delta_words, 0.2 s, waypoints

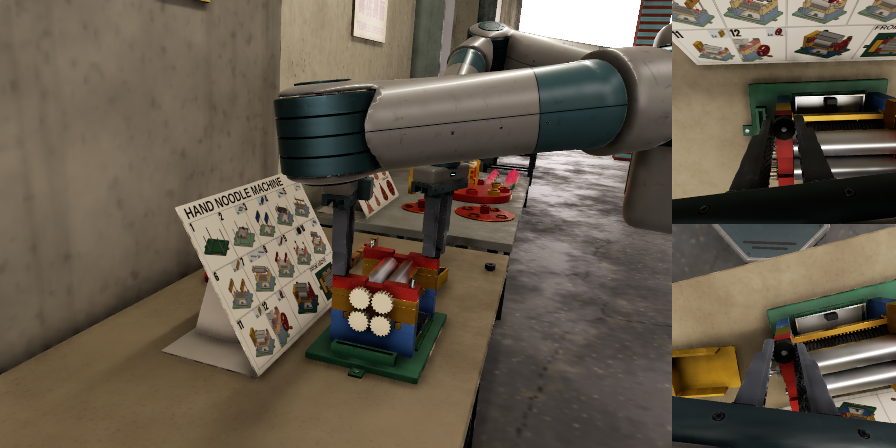R 208 325 1016, 0 100 1, -68 0 -73, 25. L 26 325 900, 0 100 0, 26 0 97, 25. Base. Camera 483, 1 27 96, 100 -5 0

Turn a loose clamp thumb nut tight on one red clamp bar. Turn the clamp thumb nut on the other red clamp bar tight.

R right 0 tipaway 0 close 25 L right 0 cw 16 close 25 B500500500
